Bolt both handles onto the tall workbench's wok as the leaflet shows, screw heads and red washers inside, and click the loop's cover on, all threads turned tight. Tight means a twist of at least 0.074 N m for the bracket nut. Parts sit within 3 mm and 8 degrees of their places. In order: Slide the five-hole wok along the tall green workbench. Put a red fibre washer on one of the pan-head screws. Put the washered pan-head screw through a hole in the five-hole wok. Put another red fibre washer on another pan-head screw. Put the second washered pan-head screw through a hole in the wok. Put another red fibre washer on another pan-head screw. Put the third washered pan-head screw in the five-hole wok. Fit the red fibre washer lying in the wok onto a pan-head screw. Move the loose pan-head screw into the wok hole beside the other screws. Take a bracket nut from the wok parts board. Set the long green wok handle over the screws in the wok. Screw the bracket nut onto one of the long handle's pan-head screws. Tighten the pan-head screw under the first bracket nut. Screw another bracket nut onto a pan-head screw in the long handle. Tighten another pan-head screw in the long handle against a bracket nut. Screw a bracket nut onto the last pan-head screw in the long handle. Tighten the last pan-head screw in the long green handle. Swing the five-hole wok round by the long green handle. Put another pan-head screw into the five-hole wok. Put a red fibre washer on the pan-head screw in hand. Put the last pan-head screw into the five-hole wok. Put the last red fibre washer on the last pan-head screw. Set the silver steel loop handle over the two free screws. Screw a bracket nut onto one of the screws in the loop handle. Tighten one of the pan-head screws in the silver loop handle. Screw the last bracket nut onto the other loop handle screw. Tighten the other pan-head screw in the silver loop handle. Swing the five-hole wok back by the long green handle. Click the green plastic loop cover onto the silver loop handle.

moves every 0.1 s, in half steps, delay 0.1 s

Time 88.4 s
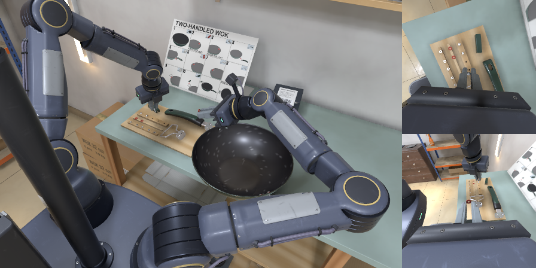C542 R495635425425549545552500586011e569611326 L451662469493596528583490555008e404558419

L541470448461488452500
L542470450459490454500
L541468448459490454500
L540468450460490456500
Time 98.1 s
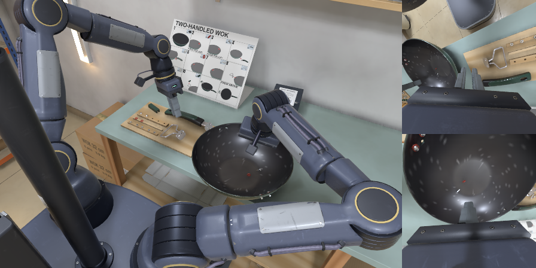C542 R537655404501595532406491532000e567601314 L475647439521596480448529581014e406553410

R498556502498488490500e509528517 L451504543516448530500
R498564500e510534510 L454502541517450525500
R498568498e510536508 L461502533514460520500
R497564496500500500500e509536504 L472502523510472512500
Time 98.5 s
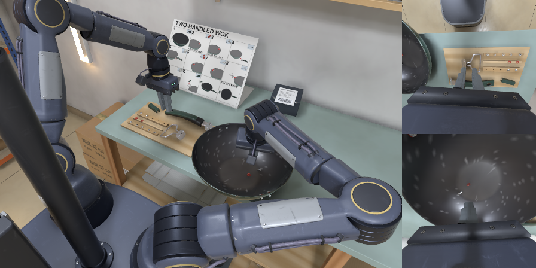C542 R538666406507595530402500522000e568605317 L465648448506600494419508558014e409552407

R500552498e507532505 L484500511507484507500
R498536498 L492500503
R498518498
hold
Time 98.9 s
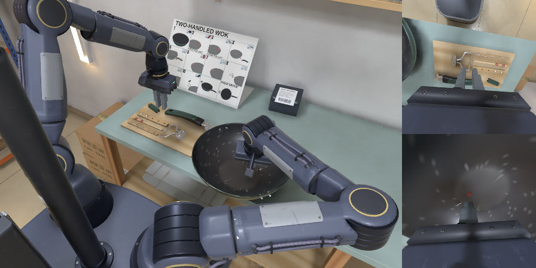C542 R538677405506595530402500521000e569612318 L461649451500600500411500546014e410551405

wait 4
L500500498
hold
hold
hold
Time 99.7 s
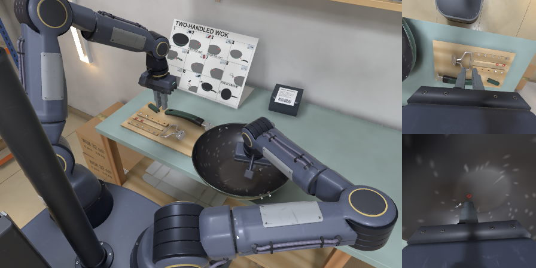C542 R538678405507595530402500522000e569612318 L461649451500600500411500546014e411551405

R494500499500490500500
R491504497500482500500
R493508497500486500500
R495508497
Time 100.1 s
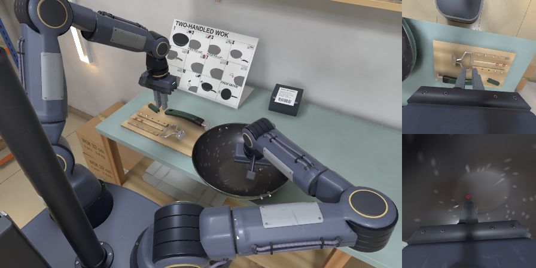C542 R537678405504595531401500514000e569612318 L461649451500600500411500546014e411551405

R497506496
R497502494
R497500492
R497498492
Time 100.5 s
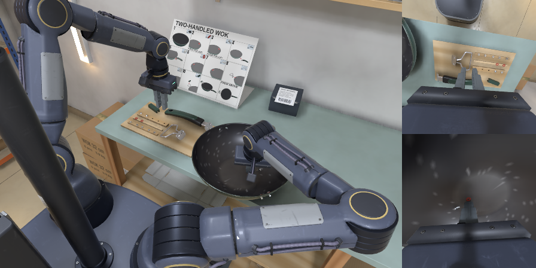C542 R537680404504595531401500513000e570613318 L461649451500600500411500546014e411551405

R499498492
R499498494
R497498494
R497498494
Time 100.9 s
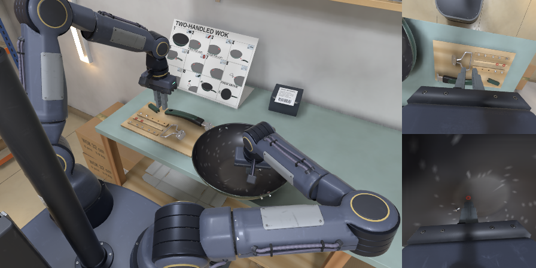C542 R537680403504595531401500513000e570613316 L461649451500600500411500546014e411551405

R497492494
R497488494
R497484494
R497486494500500500517e499500496
